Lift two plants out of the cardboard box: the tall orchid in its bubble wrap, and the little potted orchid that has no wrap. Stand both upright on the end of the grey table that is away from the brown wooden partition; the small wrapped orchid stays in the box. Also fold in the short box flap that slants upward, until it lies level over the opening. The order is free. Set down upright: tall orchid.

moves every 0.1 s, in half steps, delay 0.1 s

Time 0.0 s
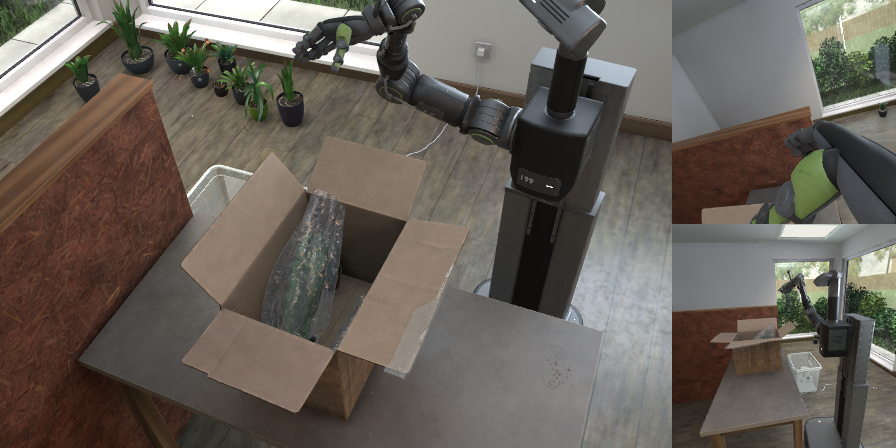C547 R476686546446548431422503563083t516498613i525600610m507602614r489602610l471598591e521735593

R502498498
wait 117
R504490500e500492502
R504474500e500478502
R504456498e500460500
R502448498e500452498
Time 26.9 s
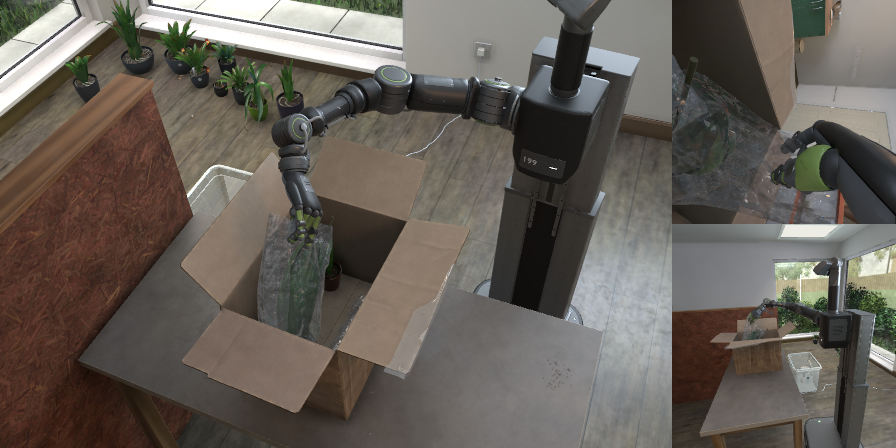C547 R458749480448571453572507431011t518547613i525588613m508560618r489567612l470599590e516725569

R499484486m497485494
hold
R504494502l500501499
Rl500502499
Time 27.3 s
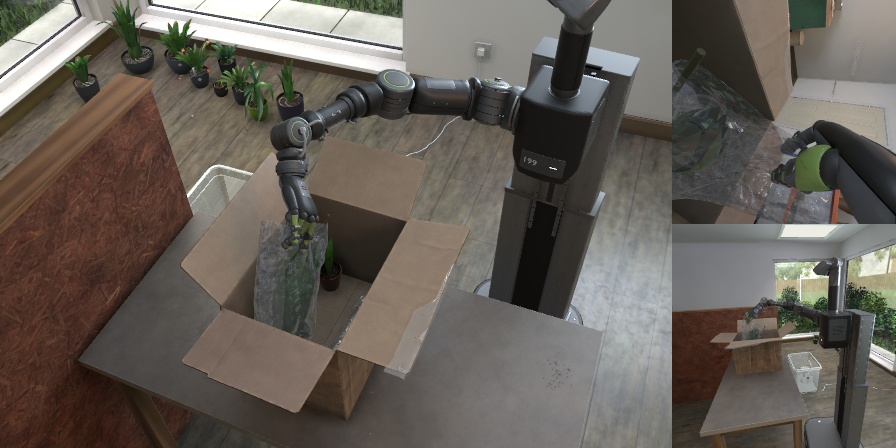C547 R456746475445569453570507429010t519548612i525588613m506560618r489567612l470597591e517724564

Rt500514494
R506490501498502500500
R507474505494502497500l500499501
R507452509489504495500r500499500
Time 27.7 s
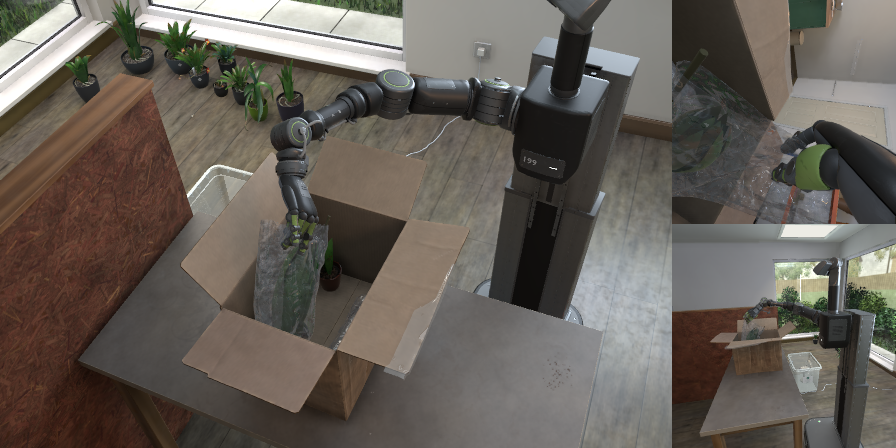C547 R456746475445569453570507429009t519549612i525588613m506560618r489567612l470599590e516724564

R507428511485508491500i500499500l501498501
R511410513483510490500t500514493
R511396513481512486500
R511390515479512486500l500501499
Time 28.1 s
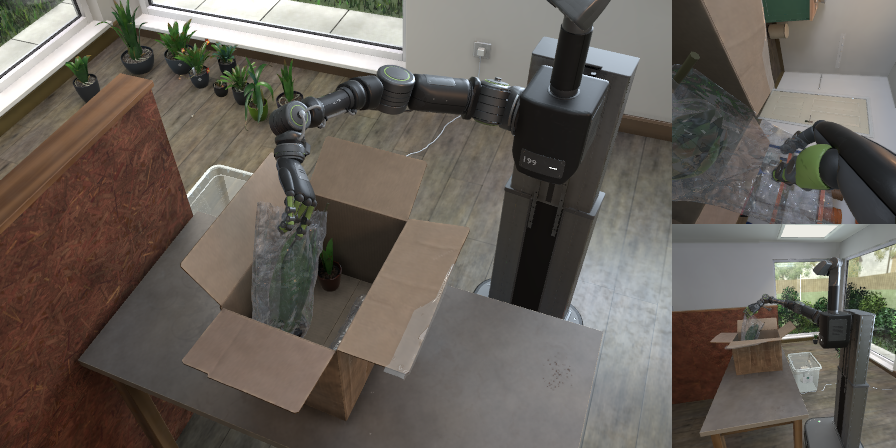C547 R456734477446568449566497425008t519549612i525587613m506560618r489566612l471597591e517722566

R514388517477512486500t500514494
R514388523477512486500l500502499
R514388525477512486500
R518388524477512486500t500515493i500499500r500498500
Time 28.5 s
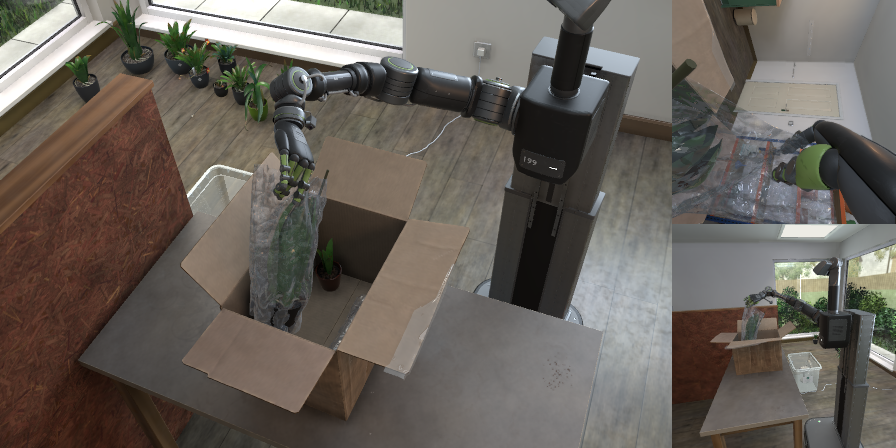C547 R458713480449565444559479422008t519549612i525587613m505560618r489566612l471599590e519717568

R526390522477512486500r500497500l500499501
R532390519477512486500i500499500l500498501
R539390512477512486500e516468517
R547392506479512486500
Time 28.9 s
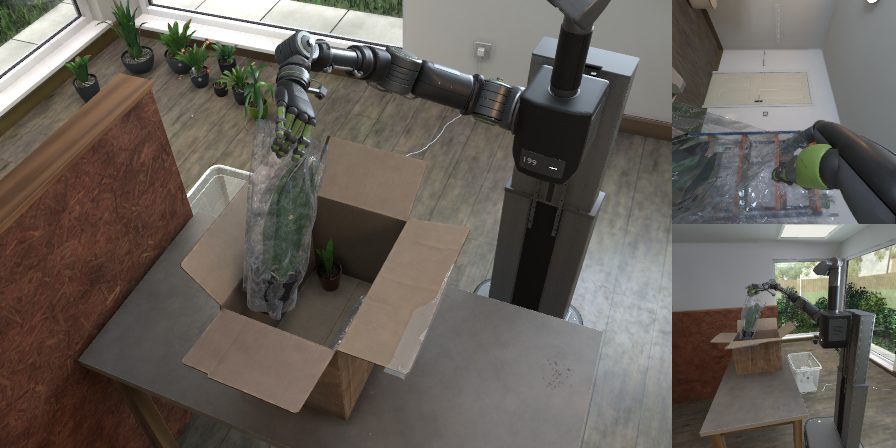C547 R462691484450561438549461422008t519549612i525586613m505560618r489564612l470598590e521712570

R554396499479512488500l500502499
R562400494479512488500
R567406488481512490500
R575416481483508490500l500499501
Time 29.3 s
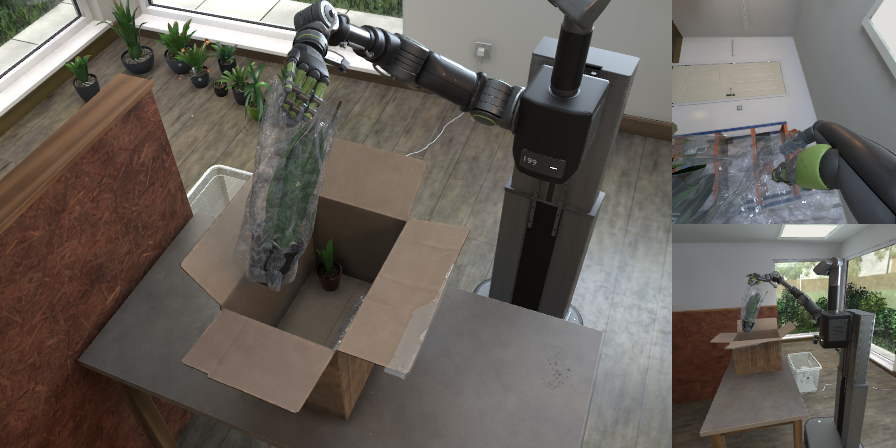C547 R471671483450556434538445425008t519549612i525586613m505560618r489564612l470599590e524706573

R580430474485504489500
R585444468489500489500l500498501
R591460463493496489500
R598472457497492486500
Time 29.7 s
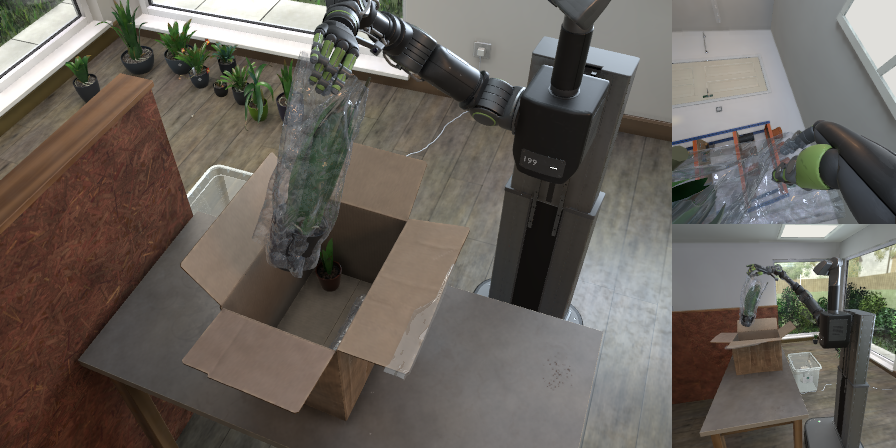C547 R485657478452554430530436430008t518549612i525586613m505560618r489564612l470598591e529700573

R598484455499486486500l500502499
R598492457501482486500
R596496457503480486500
R598496457502480484500l500499501
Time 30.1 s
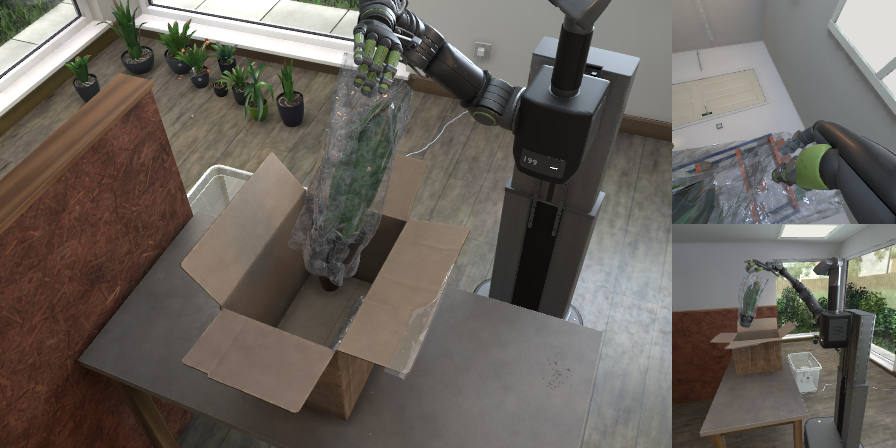C547 R504653469463557427530432433008t518548612i525586613m505560618r489564612l470599590e532696571

R596494457502482484500t501516492
R598494455503482486500
R598494455503480486500
R594496457503480486500
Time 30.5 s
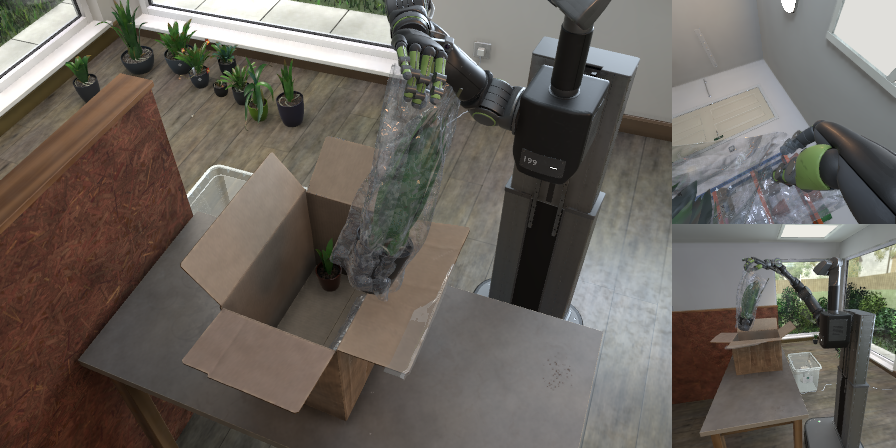C547 R524653460480562425531431435008t518548612i525586613m505559617r489564612l470598591e535694565

R589496459502482484500
R583496464502482484500
R575494469500482484500
R566494472501480486500
